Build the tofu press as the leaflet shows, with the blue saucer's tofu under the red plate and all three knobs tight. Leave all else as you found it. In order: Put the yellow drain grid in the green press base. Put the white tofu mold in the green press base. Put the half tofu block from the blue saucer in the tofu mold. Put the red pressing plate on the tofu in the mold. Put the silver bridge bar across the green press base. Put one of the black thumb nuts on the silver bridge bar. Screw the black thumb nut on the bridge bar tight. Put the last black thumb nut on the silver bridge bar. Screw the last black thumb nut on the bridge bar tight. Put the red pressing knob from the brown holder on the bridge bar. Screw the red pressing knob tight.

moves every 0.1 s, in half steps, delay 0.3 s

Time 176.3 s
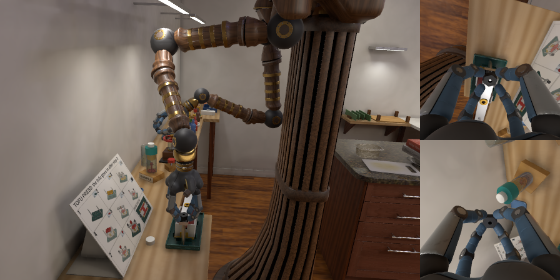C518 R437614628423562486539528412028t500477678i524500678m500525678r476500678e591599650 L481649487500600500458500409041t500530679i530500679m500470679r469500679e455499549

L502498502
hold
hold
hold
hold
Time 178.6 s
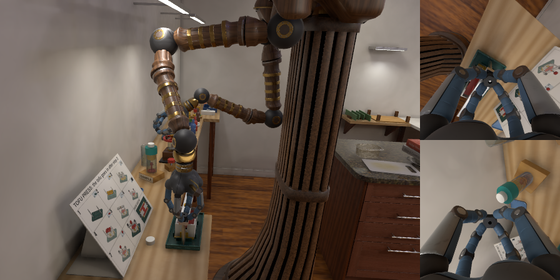C518 R437614628423562486539528412028t500477678i524500678m500525678r476500678e591599650 L481650487500600500453500412028t500524678i523500678m500477677r476500677e458507558

L504496502500602502500
L504496502500602502500
L504496502500602500500
L502496502500602500500
L502496502500602502500
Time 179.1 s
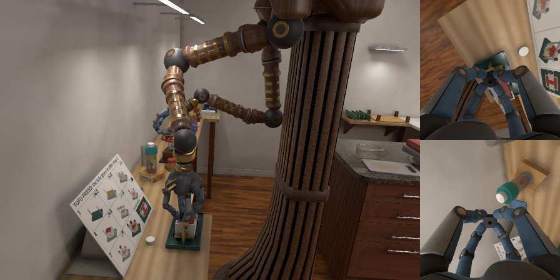C518 R437614628423562486539528412028t500477679i524500678m500524678r476500678e591599650 L481650487500600500401500490028t500524678i524500678m501477677r476500677e470526576

L504496502502604502500
L504496502502604500500m499518490r518502490
L504496502500602500500
L504494502500602502500
Rt501506496m500489495 L504494502502602502500
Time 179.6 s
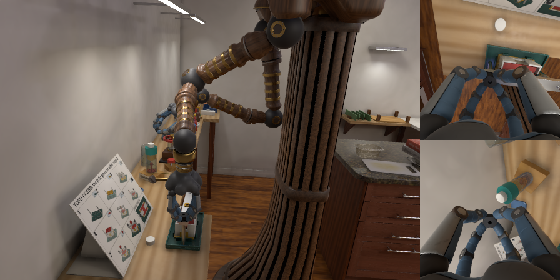C518 R437614628423562486539528412028t500477679i524500678m500524678r476500678e591599650 L481650487500600500436500577028t500524678i524500678m501476677r476500677e487547586

L504496502502602500500
L504496502500602500500
L504494502500602500500
L504494502502602500500
L504496500502602500500t500488493i481502488
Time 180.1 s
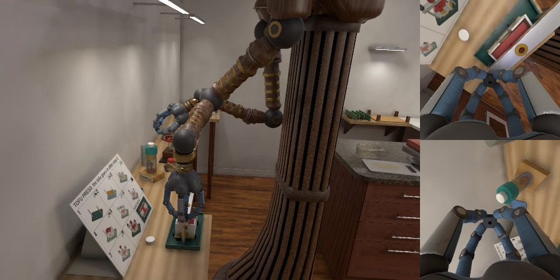C518 R437614628423562486539528412028t500477678i524500678m500525678r476500678e591599650 L480650487500600500528500596028t500523678i523500678m500476677r476500677e509568587

L504494500502602502500
L504494500502602502500
L504494500500602500500
L504494502500602500500
L504494500502602500500
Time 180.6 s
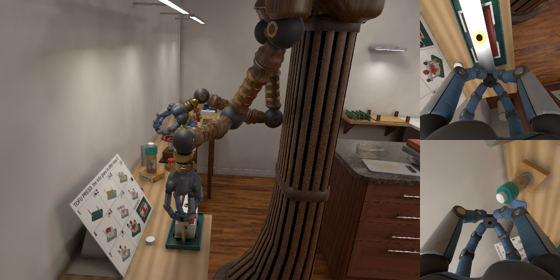C518 R437614628423562486539528412028t500477678i524500678m500525678r476500678e591599650 L480650487500600500595500530028t500524677i523500677m500476677r476500677e532585578

L504494500502602500500e563536437
L504494500502602500500i482502490r519501489
L504494500502602500500
L504494500502600500500
L502494500500594500500e517508475
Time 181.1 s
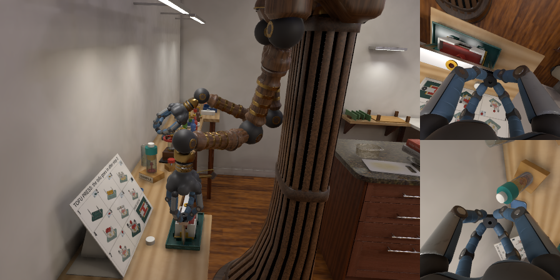C518 R437614628423562486539528412028t500477678i524500678m500525678r476500678e591599650 L481650488500600500572499430028t500524678i523500677m499477677r476501677e551595563

L502494500500586500500i482504490m503518490r520498489e504504490
L502494500500576500500i482507490m506518490r519495489e498502496
L502494500500568500500i483509490m508517490r519492489
L502494500500562500500i483510490m509517490e502500494
L502494502502558500500i483511490m510517490r519490490
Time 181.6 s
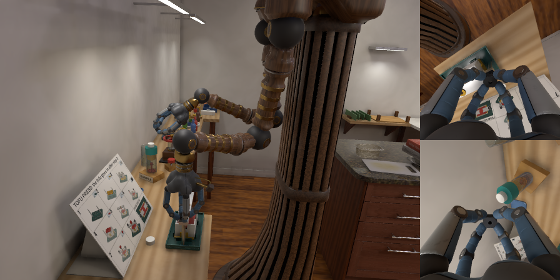C518 R437614628423562486539528412028t500477678i524500678m500525678r476500678e591599650 L481650487501600500499500400027t500524677i522496677m495477677r476506677e555597558

L502494502502552502500i483512490m512517490r518489490
L502492502500546502500
L502494502500540500500i483514490m513517490r518487490
L502494502500532500500
L502494502500522500500t499488493i483515490m515517490r518485490
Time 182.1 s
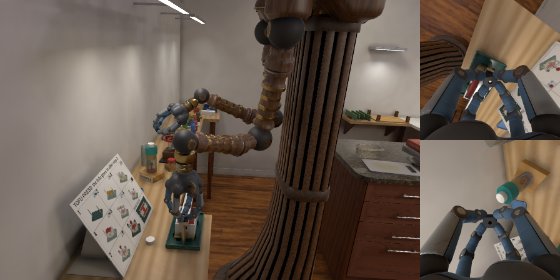C518 R437614628423562486539528412028t500477678i524500678m500525678r476500678e591599650 L481650487500600500457500410027t500524677i522496677m494477677r477506677e557597556

Rt501506497i490500495r509500496
Lt499487493i482516489m516517490r516483490
hold
Lt499490495i484510491m511514492r513489493
L504494500t500496498i494504497m504505498r505496498
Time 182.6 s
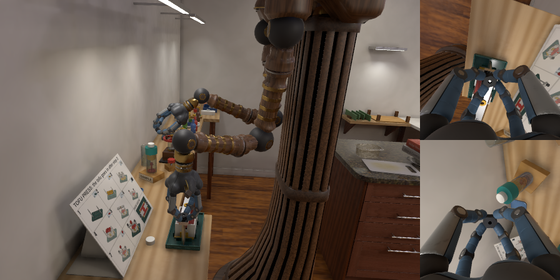C518 R437614628423562486539528412028t500477678i523500678m500524678r476500678e591599650 L480650487501600500444500417027t500524677i524496677m495477677r478505676e558598555

L504492500t500501500i500501500m499500500r500501500
Lt500501500i501501500m500499500r499501500
Lt500501500i501501500m500498500r498500500
Lt500502499i502501499m501498499r498499499
Lt500505500i505501500m501494500r495499500
Lt500509501i509502501m503490501r489496501
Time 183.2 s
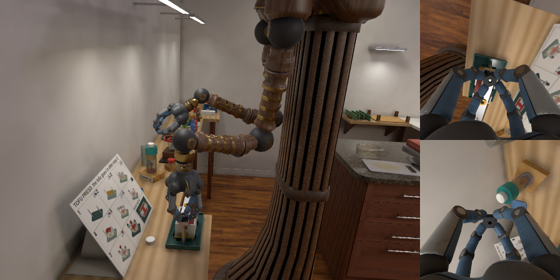C518 R437614628423562486539528412028t500477678i523500678m500524678r476500678e591599650 L481649487500600500443500418032t500527678i526496677m494475677r475506677e558598554

Li509503502m504491502r490496502
Lm504494501r494496501
Lt500502500i503502501m502497501
Li502501500
L502496502r499499500
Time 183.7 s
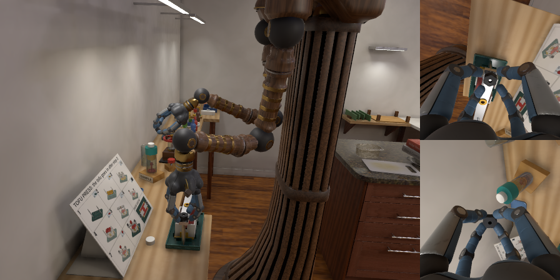C518 R437614628423562486539528412028t500477678i523500678m500524678r476500678e591599650 L481649487500600500443500418051t500536679i535499679m499465678r464501678e558598554

L502494500m501499500
hold
hold
L504498502
hold
hold
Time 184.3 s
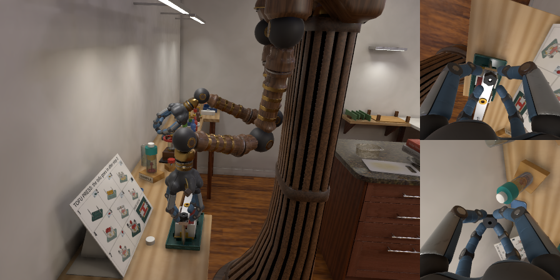C518 R437614628423562486539528412028t500477678i523500678m500524678r476500678e591599650 L481649487500600500443500418053t500537678i537500679m500463679r463500678e558598554

R509500488500498500500 L502490500
R515504475502494500500 L500480500
R524508455504488498500 L500468496500500502500
R533512436504482498500 L496456492498500504500
R544516418504478498500 L487448481494500506500
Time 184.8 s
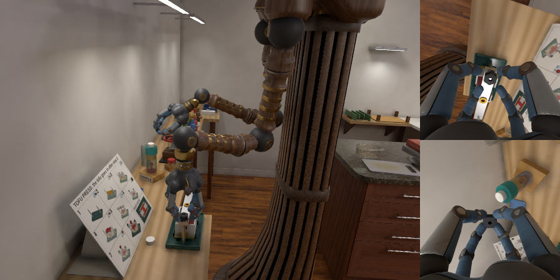C518 R439614625424563484541529414028t500477678i523499678m500524678r476500678e592599650 L480646488500600500443500418054t500537678i537500679m500463679r463500678e558598554

R548518408506474498500 L478444467491500512500
R551518402504472500500 L466448452487500515500
R549520402504472500500 L457452440485500519500
R549520404504472498500 L451454434483500523500
R546518410506474498500 L447454429481500525500
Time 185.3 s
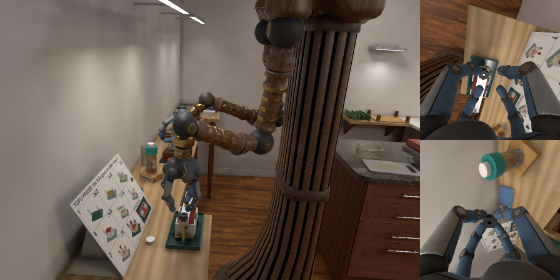C518 R450619603429564472558532425028t500477678i523499678m500524678r476500678e597598652 L475633480492599493443490418054t500537678i537500679m500463679r463500678e557599546

R544514416510476494500 L447456427479500525500
R540512424517480489500 L447456429479500527500
R533512430521482483500t501506497i490501495m499490495 L445454429481500527500
R529510435523484479500 L445454429481500527500
R529508437525484477500 L445456427479500527500
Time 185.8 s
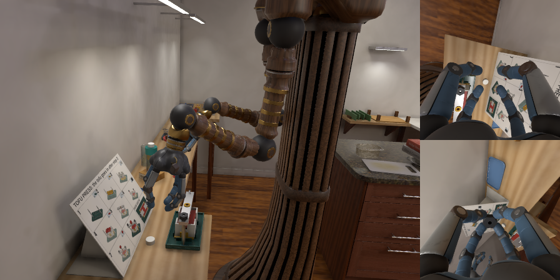C518 R462624578439571464575535444028t500477678i523499678m500524678r476500678e593598653 L459621460472593476448464422054t500537678i537500679m500463679r463500678e556600532

R529508439525484477500 L447456429479500527500
R529508439525484475500 L447456429479500527500
R529508439525484475500 L447454429479500527500
R529508439523484475500 L447454429479500527500e500494454
R529508439523482473500 L449456431479500525500e502492450
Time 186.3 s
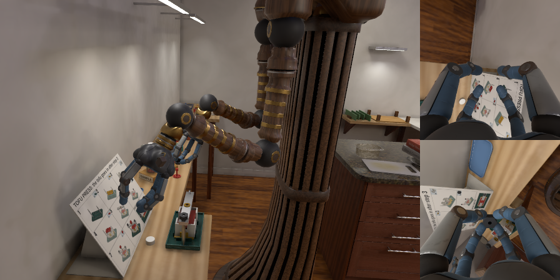C518 R470628560460588475588530464028t500477678i523500678m499524678r475499678e570600646 L443609440452578461459440431054t500537678i537500679m500463679r463500678e557599516

R529510439521482473500 L455462442483500523500e508490448
R529510439519482473500 L464468450485500521500
R527512445517484473500 L476476467487500515500
R524516451515484477500 L485482479492500510500
R520524465511488483500
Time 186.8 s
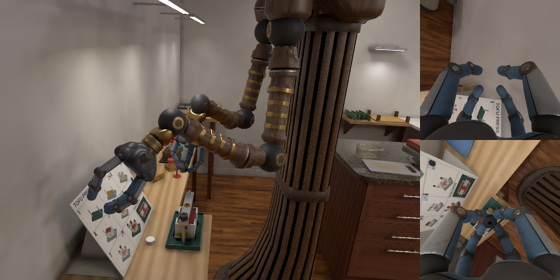C518 R478632544485598491598514484028t500477678i523500678m499524678r475499678e544596632 L429598422438560449473423442054t500537678i537500679m500463679r463500678e558597502

R513526477507492486500 L502496500
R508522490
R504516498
R502510502t501506497i490500495m501490495r510501495
hold
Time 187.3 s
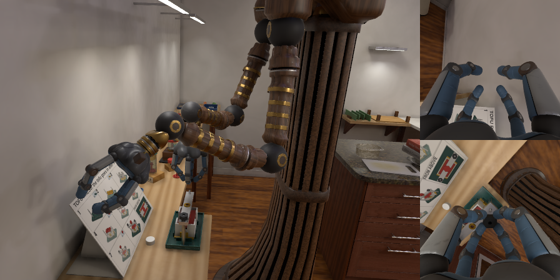C518 R483638535500600501600500494028t500477678i523500678m499524678r475499678e534590623 L427596419436555447476420445054t500537678i537500679m500463679r463500678e559596500

hold
hold
hold
hold
R504498504 L504496504
hold
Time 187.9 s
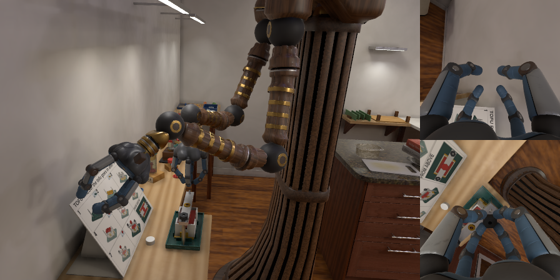C518 R483639534500600500600500494028t500477678i523500678m500524678r476500678e534591623 L427596419436555447476420445054t500537678i537500679m500463679r463500678e559596500

hold
hold
R502506504
R504516506
R504520506
R502518502
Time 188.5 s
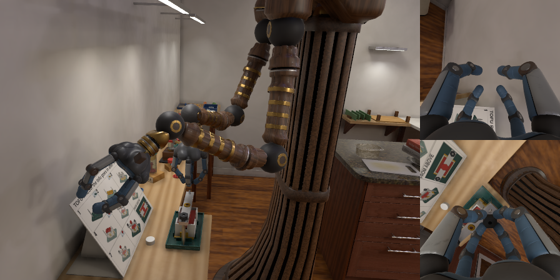C518 R483640535500600500600500494028t500477678i523500678m500524678r476500678e534591624 L427596419436555447477420445054t500537678i537500679m500463679r463500678e559596500

R502516500
R502514502
R502512502
R502508502
R504506502
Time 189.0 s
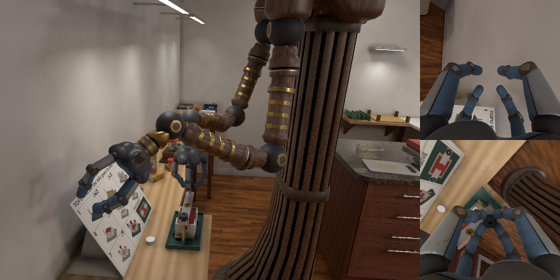C518 R483645535500600500600500494028t500477678i523500678m500524678r476500678e535591625 L427596419436555447476420445054t500537678i537500679m500463679r463500678e559596500

R504504502
R502502502
hold
hold
hold
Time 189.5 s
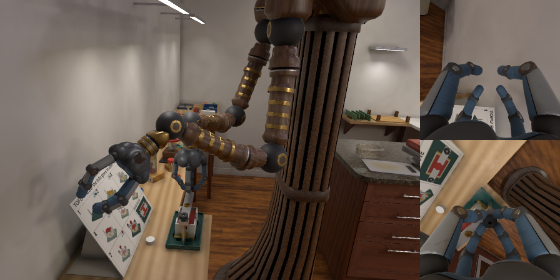C518 R483647535500600500600500494028t500477678i523500678m500524677r476500677e536591625 L427596419436555447477420445054t500537678i537500679m500463679r463500678e559596500

R500496500
R502496500
R506498502
hold
R506498504
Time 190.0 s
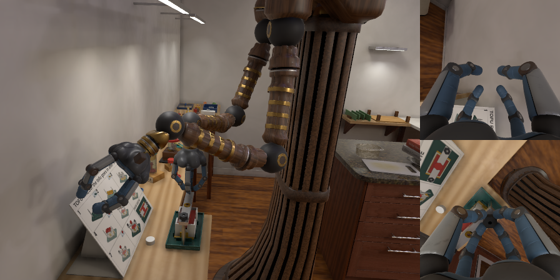C518 R483647535500600500600500494028t500477678i523500678m500524678r476500678e535591624 L427596419436555447476420445054t500537678i537500679m500463679r463500678e559596500

R504498506
hold
R502498506
R500498506
R500498504
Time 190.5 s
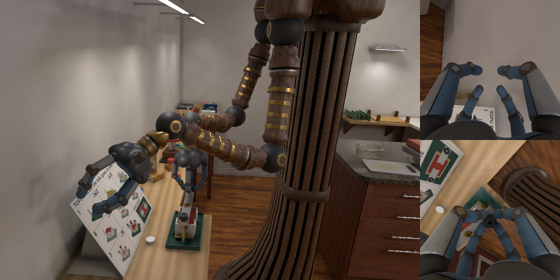C518 R483647535500600500600500494028t500477678i523499678m500524678r475500678e536592625 L427596419436555447476420445054t500537678i537500679m500463679r463500678e559596500

hold
R500500502
R502500502
R504500502
hold
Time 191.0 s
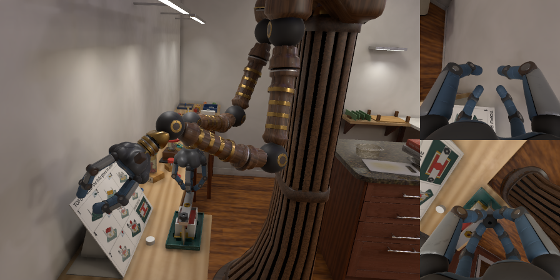C518 R483647535500600500600500494028t500477678i523500678m500524678r475500678e536591625 L427596419436555447477420445054t500537678i537500679m500463679r463500678e559596500

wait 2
R502504504
R502510504
R502510504
R502508502500506500500
R504504502500542500500
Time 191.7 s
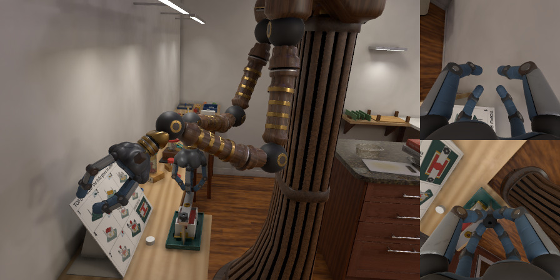C518 R483648535500600500600500494028t500477678i523500678m500524678r475500678e536592625 L427596419436555447477420445054t500537678i537500679m500463679r463500678e559596500

R502500504500580500500
R502498504500596500500
R502498504500600500500
R502498504500600500500
R502498504500600500500
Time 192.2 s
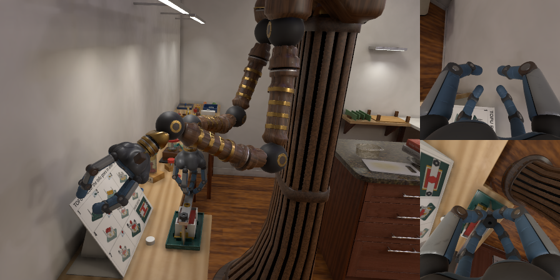C518 R483650535500600500585500447028t500477678i523500678m500525678r475500678e537592624 L427596419436555447477420445054t500537678i537500679m500463679r463500678e559596500

R502498504500600500500
R502496502500600500500
R502496502500600500500
R502498504500600500500
R500496504500598500500t501505498i490500495m499489495r510498495
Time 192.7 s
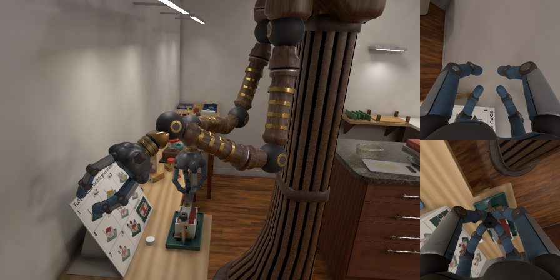C518 R483650535500600500516500401028t500477677i523500678m500525678r476501678e540592622 L427596419436555447477420445054t500537678i537500679m500463679r463500678e559596500

R500496504500598500500
R500496504500600502500
R500496504500600502500
R502496504500600500500 L502496504
R502496504500600500500
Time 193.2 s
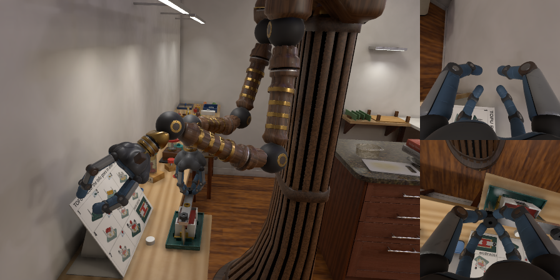C518 R483650535500600500429500429028t500477678i524499678m501525678r476500677e543593620 L427596419436555447477420445054t500537678i537500679m500463679r463500678e559596500

R500496504500600500500
R500496504500600500500t501506497i489502495m497490496r509499496
R502496506500600500500
R502496506500598502500
R502498504502598502500
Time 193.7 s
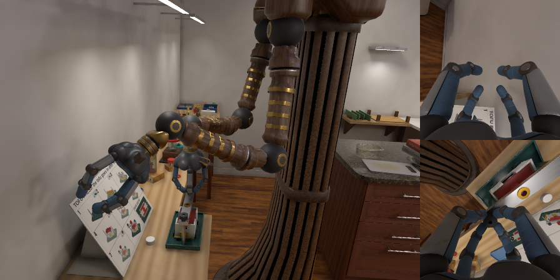C518 R483650535500600500401500516028t500476678i524499678m501524677r476500677e545593618 L427596419436555447476420445054t500537678i537500679m500463679r463500678e559596500

R502498506500600500500
R502496506500600500500
R502496504500600500500
R502498504500600500500
R502496504500600500500
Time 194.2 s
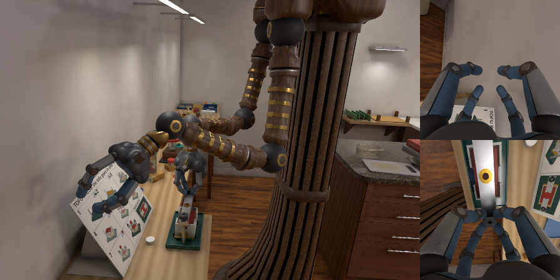C518 R483650535500600500455500590028t500476678i524499678m500523678r476499678e547593617 L427596419436555447477420445054t500537678i537500679m500463679r463500678e559596500

R502496504502598500500
R502496504502568500500
R502496504500528502500
R502496504500506502500
hold
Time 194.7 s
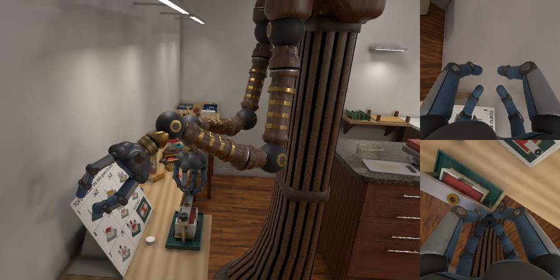C518 R483650535501600500544500590028t500476678i523499678m499523678r475498678e549592615 L427596419436555447477420445054t500537678i537500679m500463679r463500678e559596500

Rt501507497i492502496m500493496r509501496
Rt500503498i496501498m500497498r504500498
R502492502t500499500i501500500m500501500r499500500
Rt500499500
R502492502500498500500t500499500i502500500m500502500r499500500
R502494500500470500500t500498500i502500500m500502500r498500500
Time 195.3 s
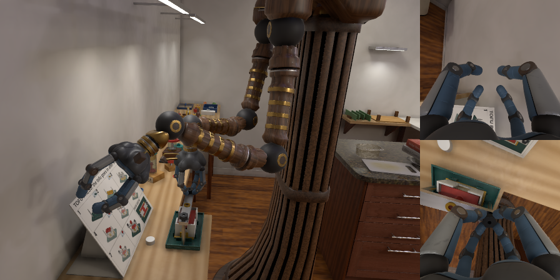C518 R483650535500600500550500587029t500475678i523499678m499524678r475498678e550592615 L427596419436555447476420445054t500537678i537500679m500463679r463500678e559596500

R502498500500430500500t500497500i504500500m500504500r497500500
R502500502500406500500
R502498502500402500500t500498500i503500500r499501500
R502498502500402500500i502501501m501502501r499501500
R502498502500402500500t500499500i502501501r499501500e494498500
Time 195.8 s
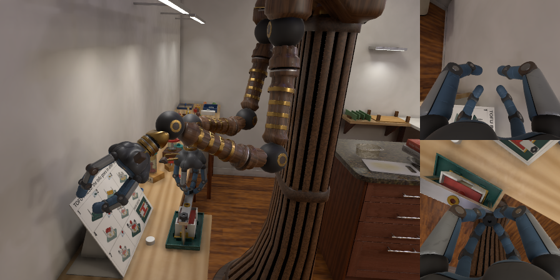C518 R483649535500600500508500600038t500471679i528499678m499528678r471498679e548592616 L427596419436555447476420445054t500537678i537500679m500463679r463500678e559596500

R504498502500402500500m501502501r499501500
R504498502500402500500
R502498504500404500500i501500500m500501500
R502498502500404498500
R502498502500402498500
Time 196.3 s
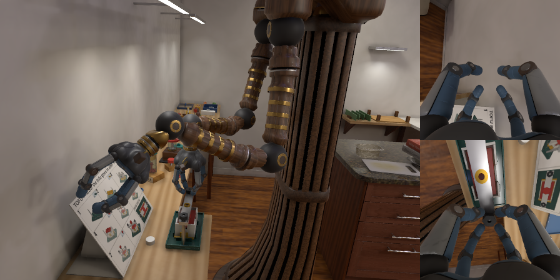C518 R483649535500600500431499572041t500470679i530500679m500530679r470499679e546592617 L427596419436555447477420445054t500537678i537500679m500463679r463500678e559596500

R502498502500402500500
R502498502498402500500
R502500502500402500500
R502500502500402500500
R502498502500404500500
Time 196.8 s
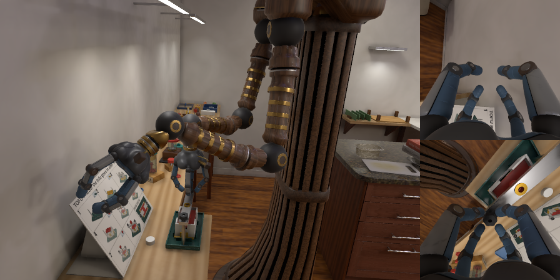C518 R483649535500600500401500487042t500470679i531500679m500531679r470500679e544592619 L427596419436555447476420445054t500537678i537500679m500463679r463500678e559596500

R502498502500404500500
R502498502500402500500
R502498502500402500500
R502498502500402500500
R504498502500402500500
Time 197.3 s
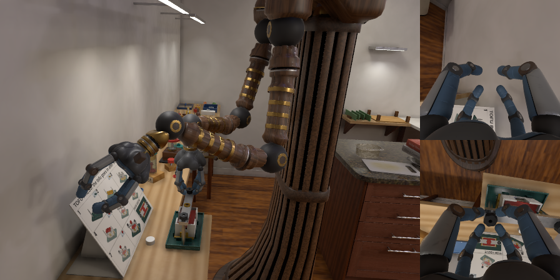C518 R483649535500600500451500413042t500470679i531500679m500531679r470500679e541592621 L427596419436555447477420445054t500537678i537500679m500463679r463500678e559596500

R504498502500404500500
R502498502500404500500
R502498502500402500500e490496500
R502498502500402500500
R504500502500402500500
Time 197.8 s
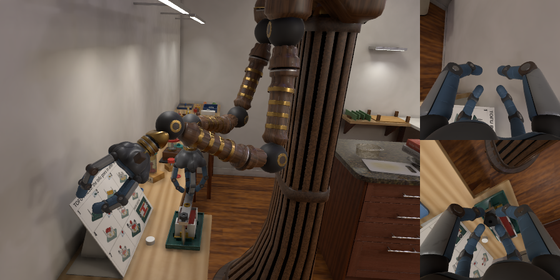C518 R483649535500600500549500413042t500470679i531500679m500531679r470500679e538592623 L427596419436555447477420445054t500537678i537500679m500463679r463500678e559596500

R502500502500402500500
R502498502500402500500
R502496502498412500500
R502498502498448500500
hold
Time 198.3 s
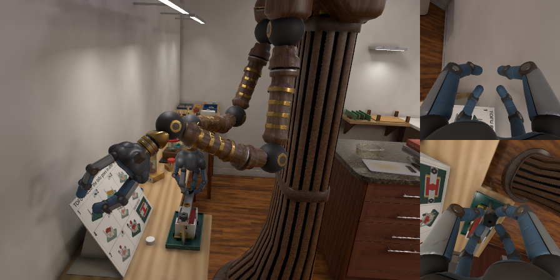C518 R483649535500600501598500479042t500470679i531500679m500531679r470500679e535591625 L427596419436555447477420445054t500537678i537500679m500463679r463500678e559596500

hold
Rt500501500i499500500
Rt500506500i494500500m500494500r506500500
Rt500511500i489500500m500489500r511500500
Rt500503499i495500498m500495498r505500498
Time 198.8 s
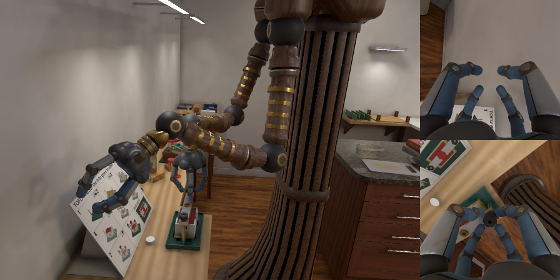C518 R483649535500600500599500511041t500470679i531500679m500531679r470500679e534591626 L427596419436555447477420445054t500537678i537500679m500463679r463500678e559596500

Rt500501500i498500500m500499500r501500500
Rt500504498i496500498m500495498r505500498
Rt500508497i491500496m500490496r510500496
Rt500510496i487500494m500486494r514500494
hold
R502498502500526500500
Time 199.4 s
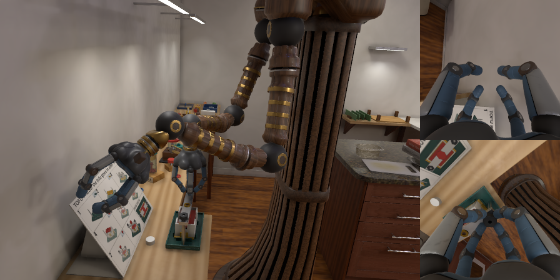C518 R483649535500600500599500510029t500477679i524500679m500525679r475500679e534591626 L427596419436555447476420445054t500537678i537500679m500463679r463500678e559596500

R502498502500566500500
R504498502500590500500
R502496502500596500500
R502498502500598500500
R502498502500598500500i488501494m498486493
R502496502500598500500
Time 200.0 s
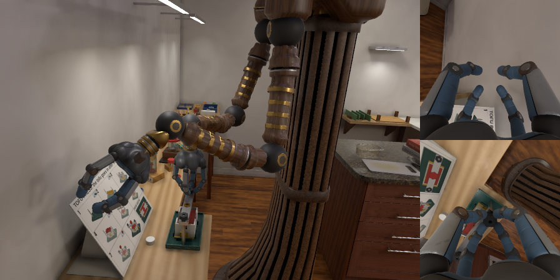C518 R483649535500600500592499461028t500477679i524499679m501525679r476500679e536592624 L427596419436555447476420445054t500537678i537500679m500463679r463500678e559596500

R502498502500598500500
R502498502500598500500
R502496502500598500500
R502496502500598500500
R500496502500598500500
